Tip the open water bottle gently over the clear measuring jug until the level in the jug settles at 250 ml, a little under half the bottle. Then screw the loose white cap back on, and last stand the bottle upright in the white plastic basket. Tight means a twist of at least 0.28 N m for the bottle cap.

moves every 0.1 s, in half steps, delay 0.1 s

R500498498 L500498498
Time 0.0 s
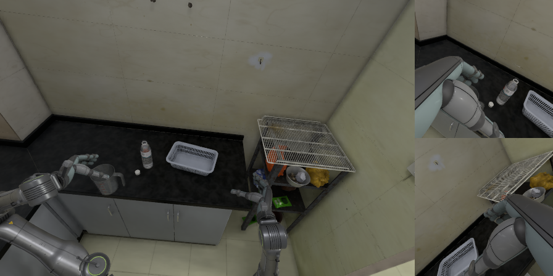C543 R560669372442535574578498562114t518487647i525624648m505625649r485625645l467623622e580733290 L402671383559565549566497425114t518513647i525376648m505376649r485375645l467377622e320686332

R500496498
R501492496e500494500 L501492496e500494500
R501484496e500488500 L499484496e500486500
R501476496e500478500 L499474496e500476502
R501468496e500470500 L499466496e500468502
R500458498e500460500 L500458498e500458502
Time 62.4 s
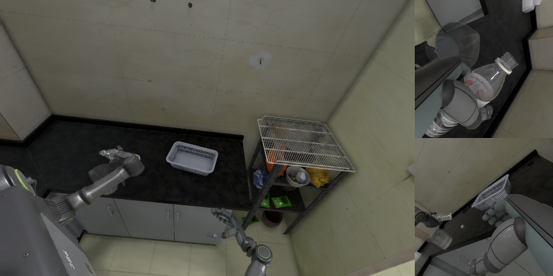C543 R530721351403521515515500599095t518500648i525612649m505612649r485613645l468610629e533687252 L395701435465507593559424528006t515465646i525438648m505446646r486435644l467418629e374689337

hold
hold
hold
hold
hold
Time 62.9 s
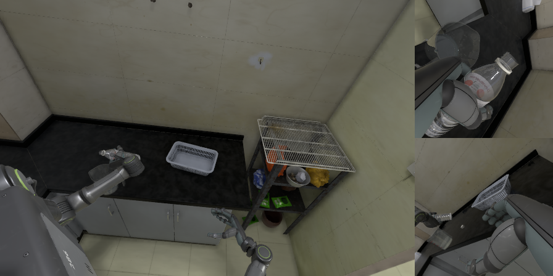C543 R530721351403521515515500599095t518500648i525612649m505612649r485613645l468610629e533687252 L395701435465507593559424528006t515465646i525438648m505446646r486435644l467418629e374689337

hold
hold
hold
hold
hold
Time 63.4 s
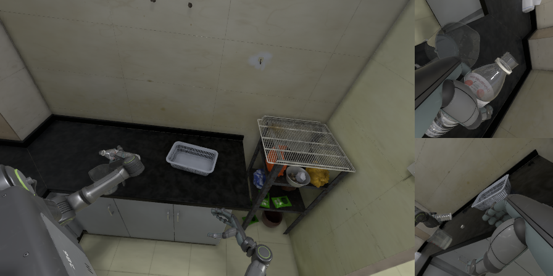C543 R530721351403521515515500599095t518500648i525612649m505612649r485613645l468610629e533687252 L395701435465507593559424528006t515465646i525438648m505446646r486435644l467418629e374689337

hold
hold
hold
hold
hold
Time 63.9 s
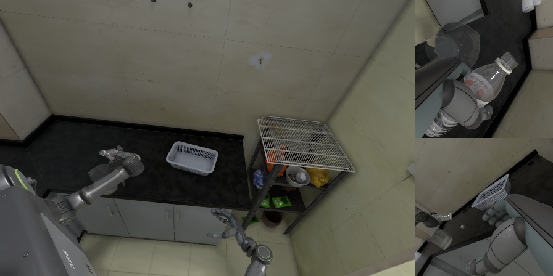C543 R530721351403521515515500599095t518500648i525612649m505612649r485613645l468610629e533687252 L395701435465507593559424528006t515465646i525438648m505446646r486435644l467418630e374689337

hold
hold
hold
hold
hold
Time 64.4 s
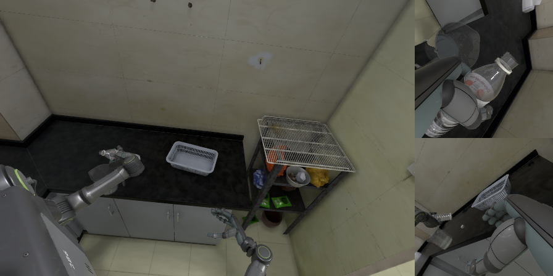C543 R530721351403521515515500599095t518500648i525612649m505612649r485613645l468610629e533687252 L395701435465507593559424528006t515465646i525438648m505446646r486435644l467418629e374689337

hold
hold
hold
hold
hold
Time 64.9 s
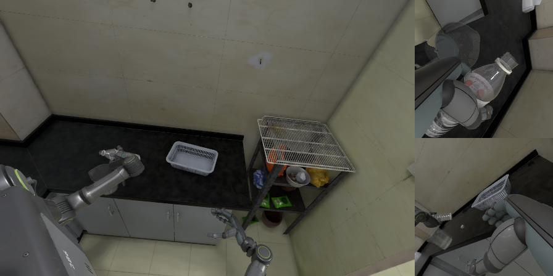C543 R530721351403521515515500599095t518500648i525612649m505612649r485613645l468610629e533687252 L395701435465507593559424528006t515465646i525438648m505446646r486435644l467418629e374689337

hold
hold
hold
hold
hold
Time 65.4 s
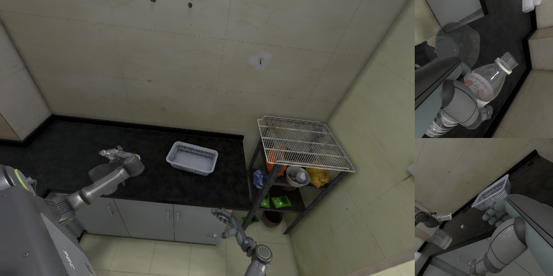C543 R530721351403521515515500599095t518500648i525612649m505612649r485613645l468610629e533687252 L395701435465507593559424528006t515465646i525438648m505446646r486435644l467418629e374689337

hold
hold
hold
hold
R502498498500502500500 L506496499500504502500
